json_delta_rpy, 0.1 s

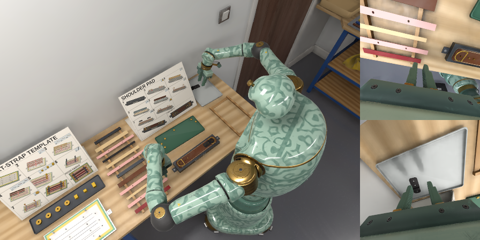R 560 -357 63, 11 17 -98, -87 50 0, 37. L 393 308 99, -17 6 -98, -34 -94 1, 14. Base. Camera 56 618 1277, 32 -45 -84, -84 -54 -3

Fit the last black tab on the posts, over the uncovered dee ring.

{}
